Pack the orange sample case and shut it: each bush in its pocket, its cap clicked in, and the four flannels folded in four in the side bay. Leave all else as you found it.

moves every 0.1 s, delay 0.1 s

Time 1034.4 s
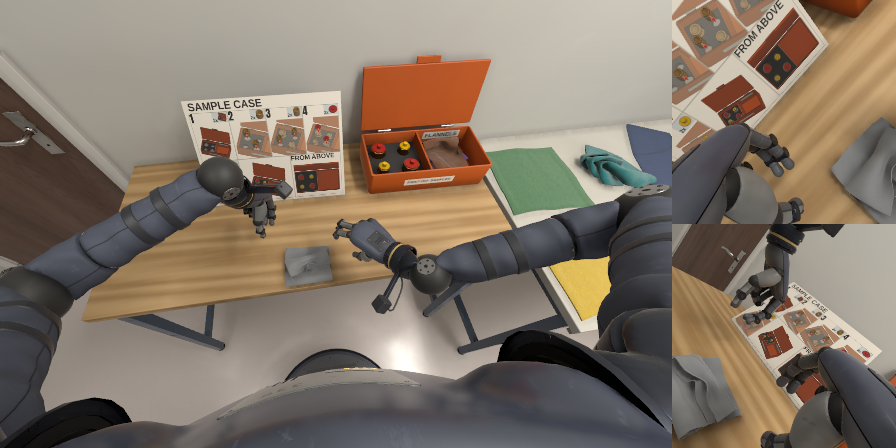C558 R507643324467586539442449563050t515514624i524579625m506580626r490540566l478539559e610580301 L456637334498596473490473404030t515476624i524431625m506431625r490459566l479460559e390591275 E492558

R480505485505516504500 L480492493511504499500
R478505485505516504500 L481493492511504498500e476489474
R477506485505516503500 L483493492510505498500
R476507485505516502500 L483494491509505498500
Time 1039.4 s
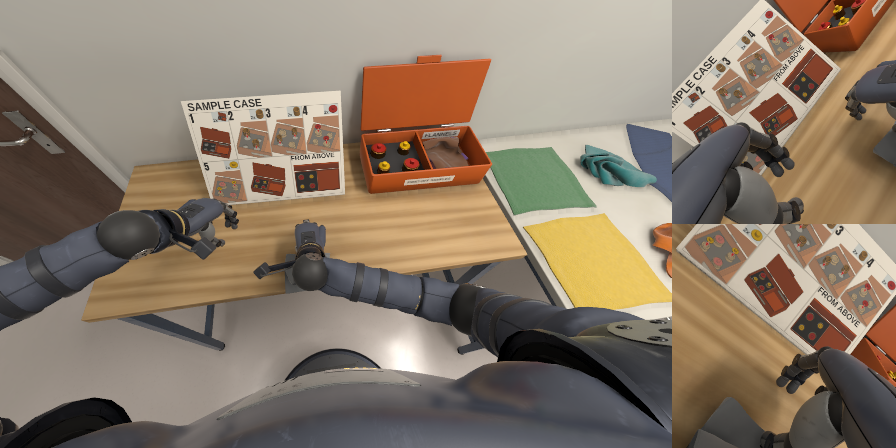C558 R481661335497597525487475596052t515512625i524579625m506580626r490540566l478539559e565623281 L438630326503600508470509405030t515476624i524431625m506431625r490459566l479460559e369577245 E492558

R501480497504500501500t500502500
R501481489507500501500
R502482481510500501500
R504484474513500502500t500501499
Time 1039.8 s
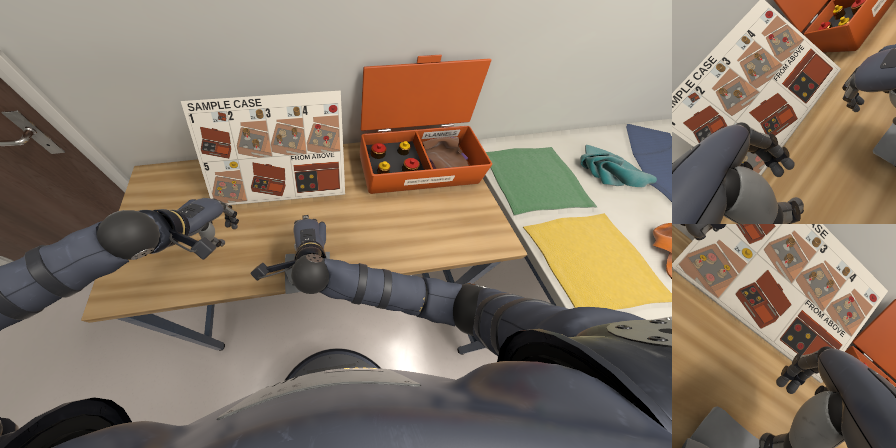C558 R481653332496595532487467594051t515513625i524579625m506580626r490540566l478539559e567623279 L438630326503600508470509405030t515476624i524431625m506431625r490459566l479460559e369577245 E492558

R505487469515500502500
R505493466515500502500
R504499466514500502500
R504503467514500502500e506504483
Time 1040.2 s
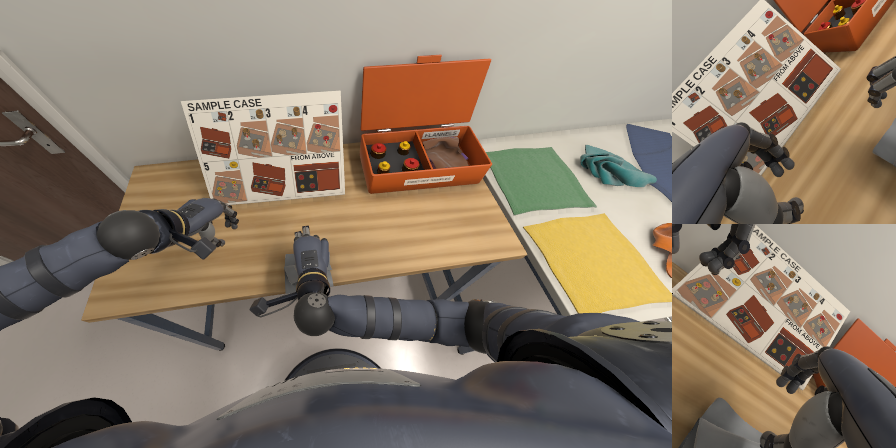C558 R483648320493586551488448585051t516514624i524579625m506580626r490540566l478539559e571626271 L438630326503600508470509405030t515476624i524431625m506431625r490459566l479460559e369577245 E492558

R504504468513500501500e505503486
R504503474510500501500
R503503481507500501500 L501500500
R501502490
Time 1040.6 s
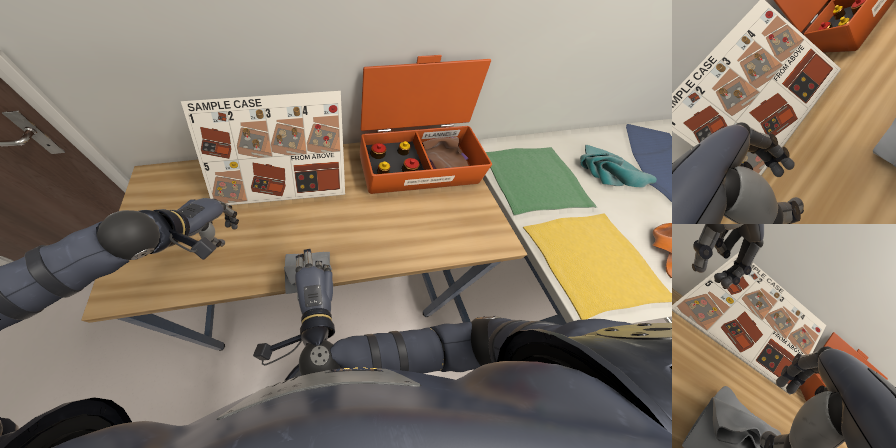C558 R485649308492576565489434575051t516514624i524579625m506580626r490540566l478539559e573627266 L438630326503600508470509405030t515476624i524431625m506431625r490459566l479460559e369577246 E492558

R500501497501500500500
hold
hold
hold
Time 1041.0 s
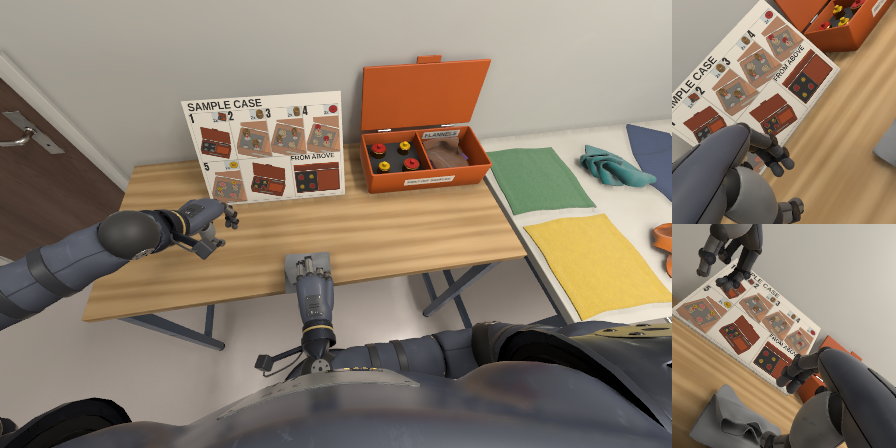C558 R485649306492574566489433573051t516514624i524579625m506580626r490540566l478539559e573627265 L438630326503600508470509405030t515476624i524431625m506431625r490459566l479460559e369577245 E492558

hold
R499503503
R498507507
R498511510
R498512512
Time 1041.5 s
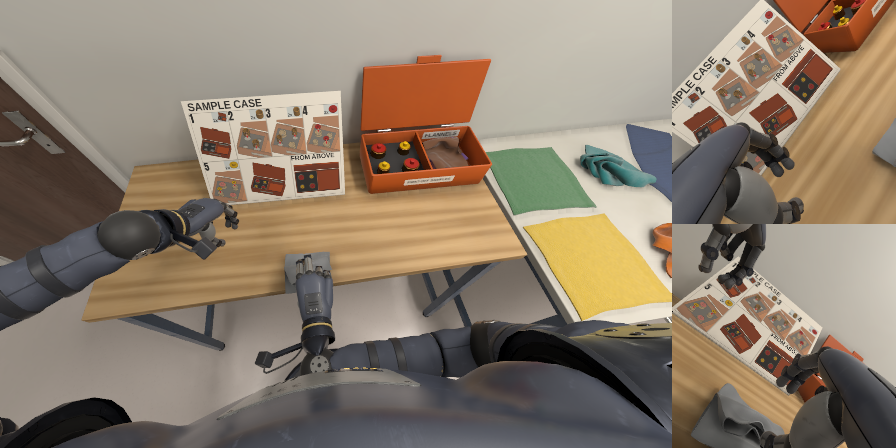C558 R484652309492574567489433573051t516514624i524579625m506580626r490540566l478539559e572627266 L438630326503600508470509405030t515476624i524431625m506431625r490459566l479460559e369577246 E492558

R497511511
R498509508
R499505504
hold
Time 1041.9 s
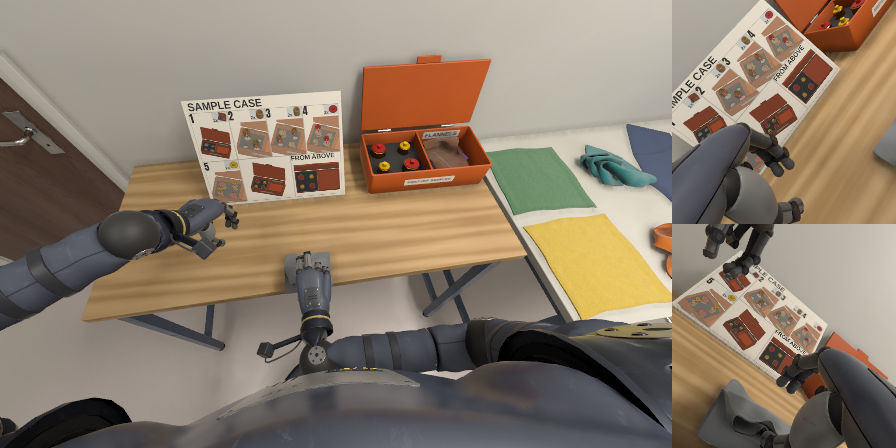C558 R483656313492574566489433573051t516514624i524579625m506580626r490540566l478539559e571627267 L438630326503600508470509405030t515476624i524431625m506431625r490459566l479460559e369577245 E492558

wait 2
R500503503
R500506507
R499505513
R498502517
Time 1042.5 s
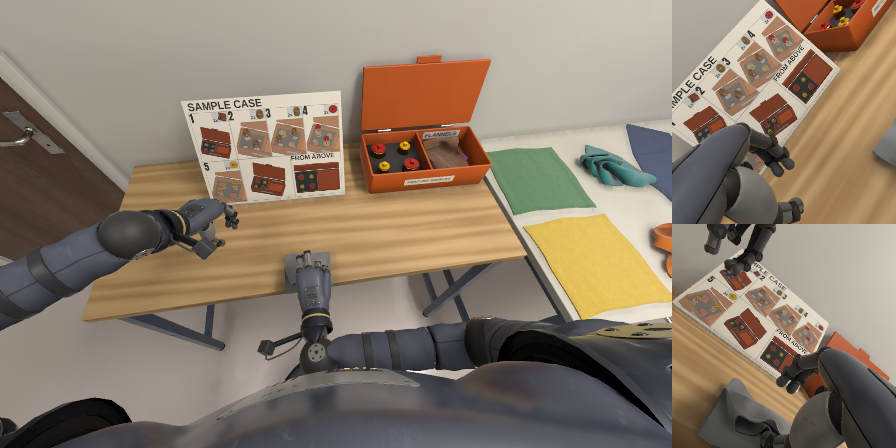C558 R483657315492574566489433574051t516514624i524579625m506580626r490540566l478539559e570627268 L438630326503600508470509405030t515476624i524431625m506431625r490459566l479460559e369577246 E492558

R498497519499500500500e498497513
R498493518498500500500
R498492515498500500500
R499493510498500500500
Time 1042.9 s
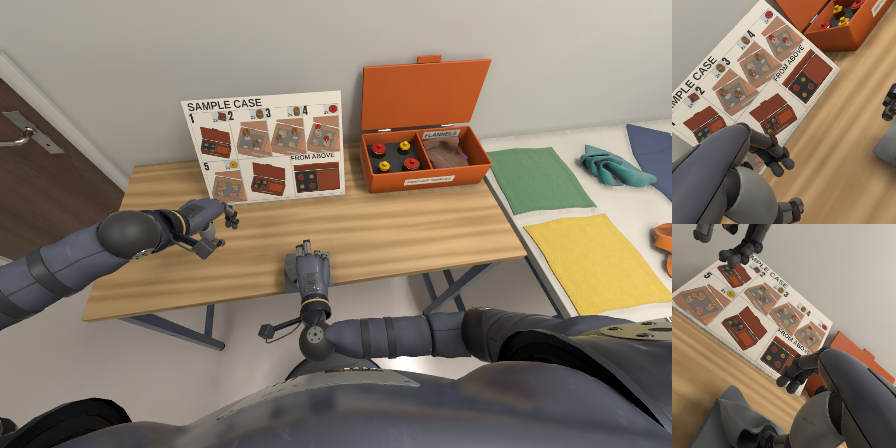C558 R482656322492575565490434575051t515514624i524579625m506580626r490540566l478539559e570626272 L438630326503600508470509405030t515476624i524431625m506431625r490459566l479460559e369577245 E492558

R499495505
hold
hold
hold
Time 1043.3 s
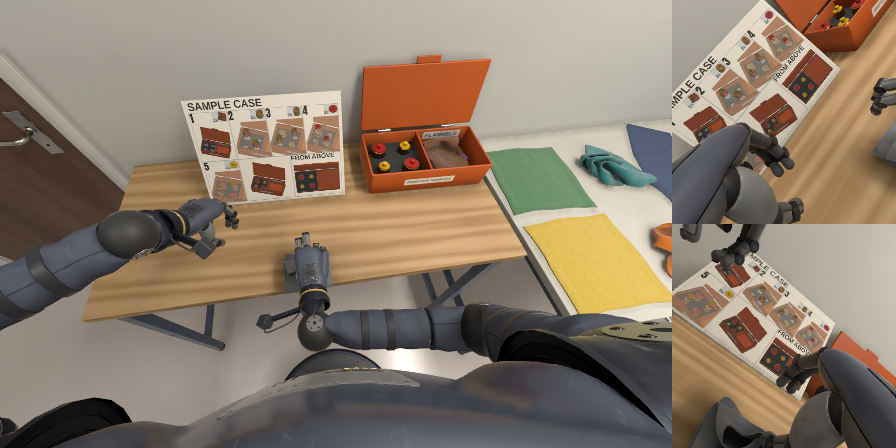C558 R482654324492576564489435576051t515514624i524579625m506580626r490540566l478539559e570625273 L438630326503600508470509405030t515476624i524431625m506431625r490459566l479460559e369577246 E492558

hold
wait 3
R499500506498500499500
R498501512497500499500
R496502519496500500500
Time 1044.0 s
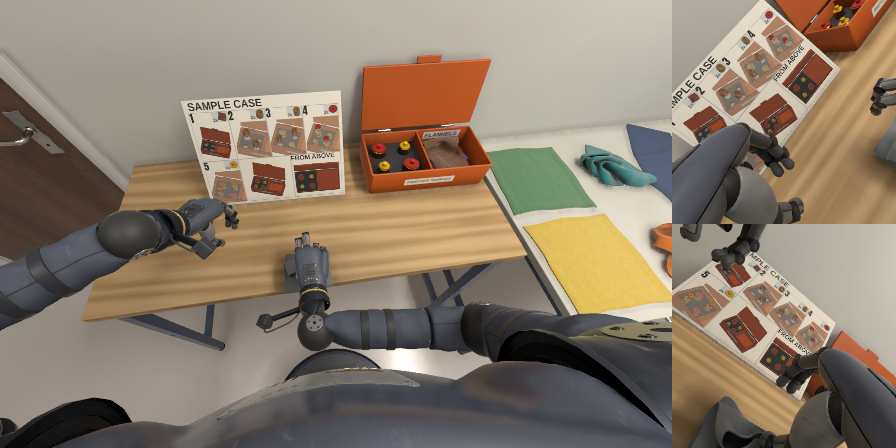C558 R482654326492577563489437577051t515514624i524579625m506580626r490540566l478539559e569625275 L438630326503600508470509405030t515476624i524431625m506431625r490459566l479460559e369577246 E492558

R495503521496500500500
R495503520496500499500
R497503515496500499500
R499501508
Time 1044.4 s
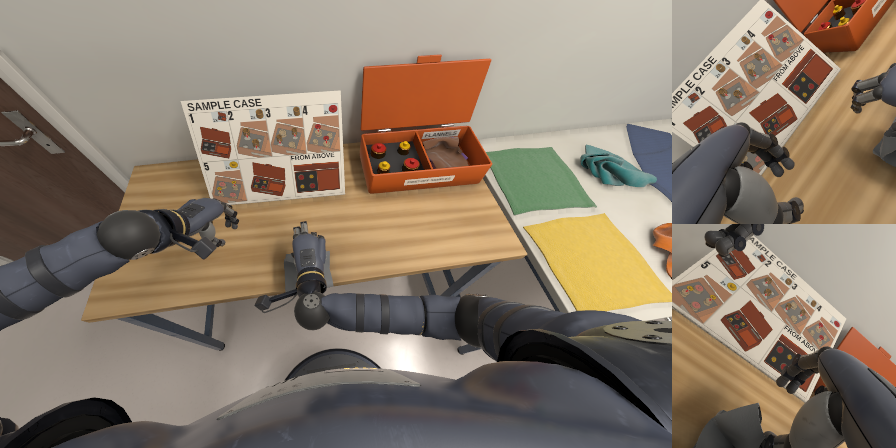C558 R480656334493581558489441580051t515514624i524579625m506580626r490540566l478539559e567624278 L438630326503600508470509405030t515476624i524431625m506431625r490459566l479460559e369577245 E492558

hold
hold
R499502505499500500500
R497503511497500500500e497496509
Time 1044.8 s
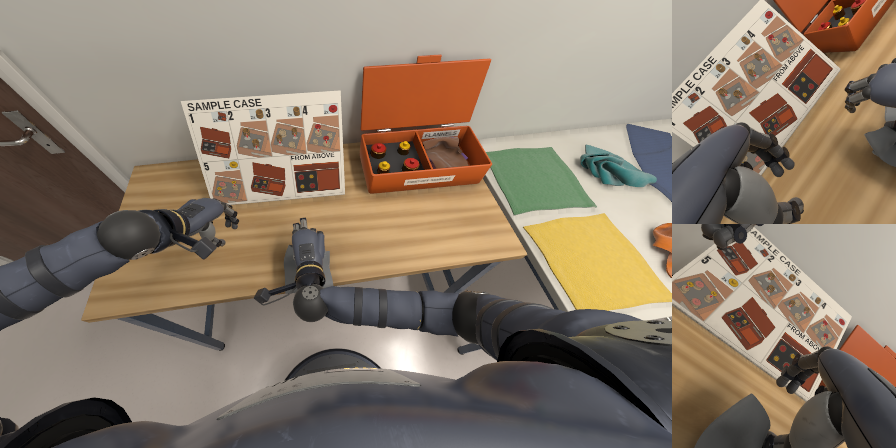C558 R479656336493582557489443581051t515514624i524579625m506580626r490540566l478539559e566624279 L438630326503600508470509405030t515476624i524431625m506431625r490459566l479460559e369577246 E492558

R497496515
R497486513498500500500
R501475501500500500500 L500500500
R504468485502500500500
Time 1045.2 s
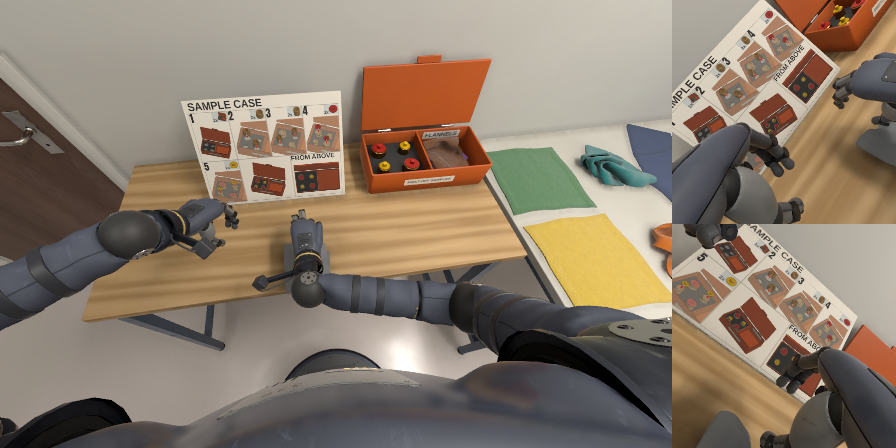C558 R479651340493583555489445583051t515514624i524579625m506580626r490540566l478539559e566622282 L438630326503600508470509405030t515476624i524431625m506431625r490459566l479460559e370577245 E492558

R507472472504500500500
R508480465504500501500
R508489465504500501500
R506494470503500500500e506503489
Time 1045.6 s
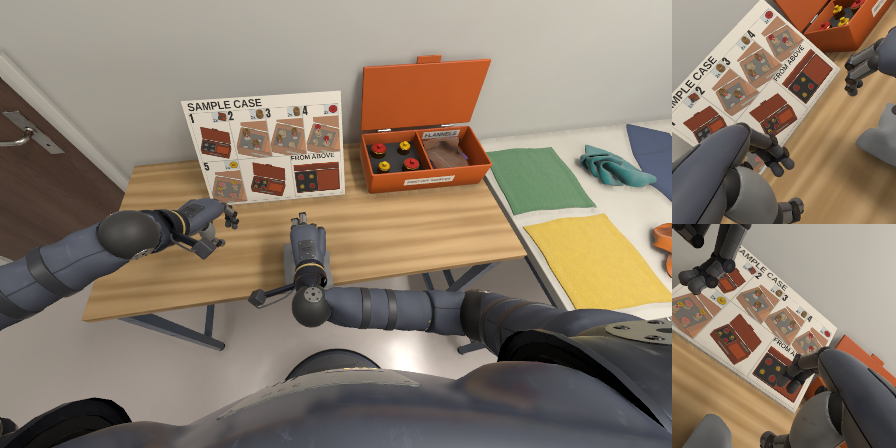C558 R482642327492580559489440580051t515514624i524579625m506580626r490540566l478539559e569624277 L438630326503600508470509405030t515476624i524431625m506431625r490459566l479460559e369577246 E492558

R504497477502500500500
R503497483502500500500
R502499491
hold
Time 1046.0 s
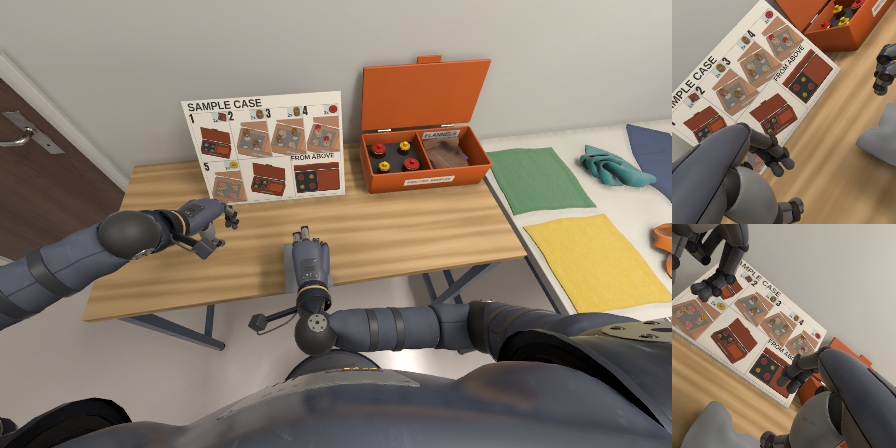C558 R483641319492579561489438578051t515514624i524579625m506580626r490540566l478539559e571625274 L438630326503600508470509405030t515476624i524431625m506431625r490459566l479460559e369577245 E492558

R500500500
R500500500
R500500501
R500503506498500500500
R499506513497500500500
R498509520495500499500
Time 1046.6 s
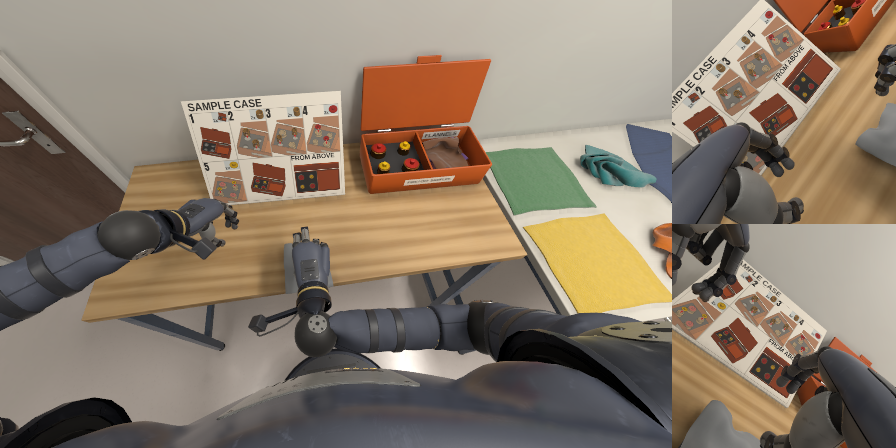C558 R483642321492580560489440579051t515514624i524579625m506580626r490540566l478539559e571625275 L438630326503600508470509405030t515476624i524431625m506431625r490459566l479460559e369577246 E492558

R497511526494500499500
R497513529494500499500
R497514529494500499500
R498514525493500500500e496495514
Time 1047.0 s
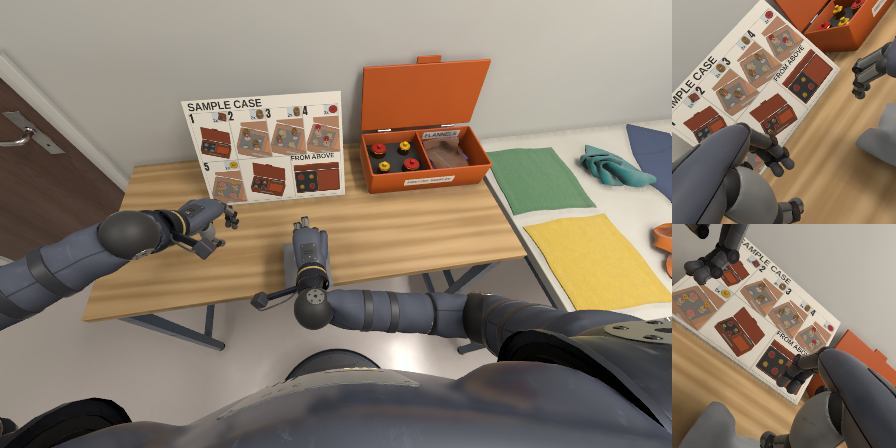C558 R482647332494584553488446584051t515514624i524579625m506580626r490540566l478539559e569623279 L438630326503600508470509405030t515476624i524431625m506431625r490459566l479460559e369577245 E492558

R498515520493500500500
R499516516495500499500
R498517511496500499500
R499515507497500500500
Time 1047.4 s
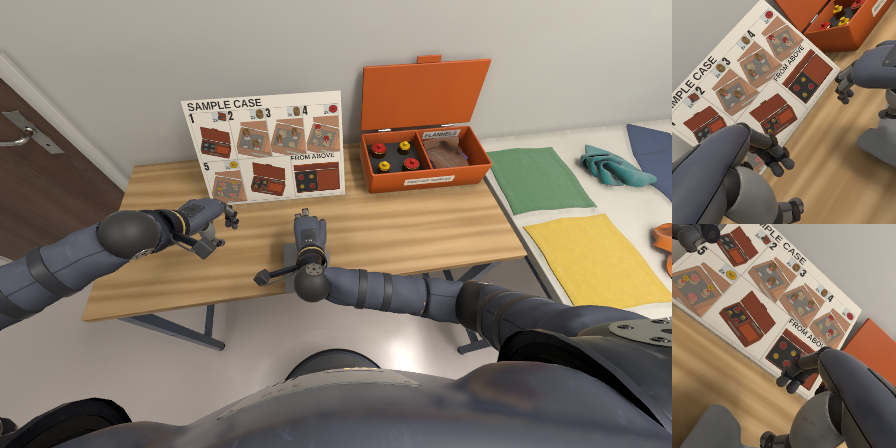C558 R481654340495589546488454588051t515514624i524579625m506580626r490540566l478539559e567622283 L438630326503600508470509405030t515476624i524431625m506431625r490459566l479460559e369577245 E492558

R500513503
R501512501
R500512500
R500507500
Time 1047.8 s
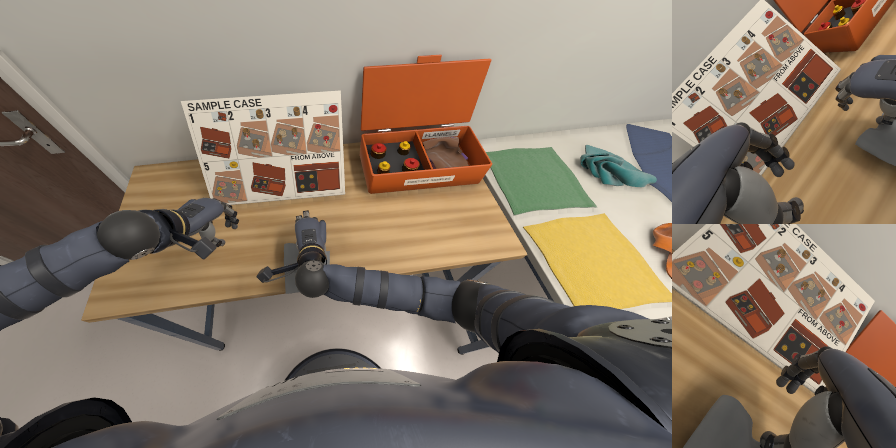C558 R481660341495590544488456589051t515514624i524579625m506580626r490540566l478539559e566622282 L438630326503600508470509405030t515476624i524431625m506431625r490459566l479460559e369577245 E492558

hold
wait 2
Rt499500501
R501501498
R501500495t499499501
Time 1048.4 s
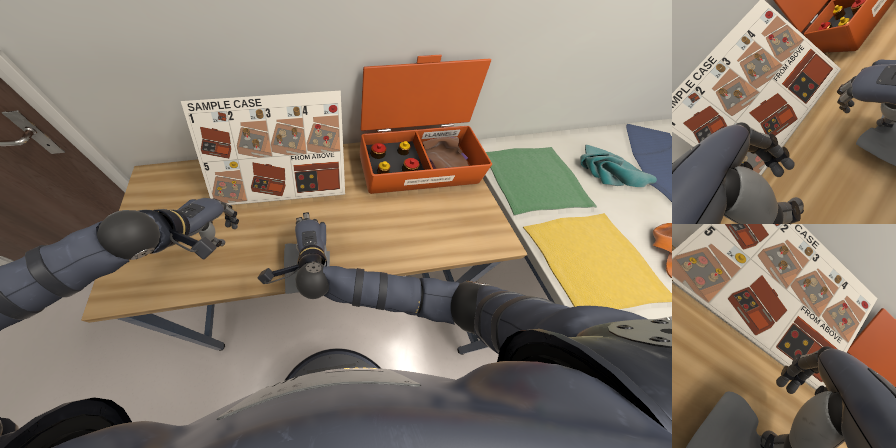C558 R481661341495590544488456589050t515515624i524579625m506580626r490540566l478539559e566622282 L438630326503600508470509405030t515476624i524431625m506431625r490459566l479460559e369577245 E492558

R501500493
R501499492
R501498492
R501497493t500497500
